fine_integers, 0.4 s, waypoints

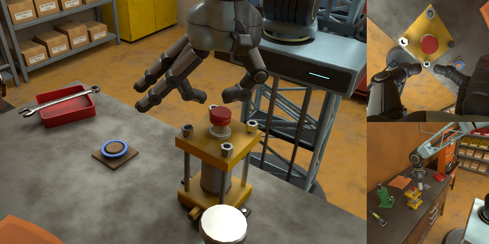R 583 82 1089, 5 -4 -100, 70 -71 6, 26, tips 0 -26 158, 30 123 159, 0 23 160, -30 125 157. Base. Camera 1010 342 1398, -65 -49 -58, -61 79 0
58302,8185,108867,28571,11673,466,2573,0,-2584,15764,3034,12267,15881,0,2319,16007,-3034,12467,15703,0,0,0

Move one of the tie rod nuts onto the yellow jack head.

58116,8167,106194,28609,11509,451,2543,0,-2526,15752,3034,12633,15518,0,2351,16021,-3034,12517,15691,1,0,4
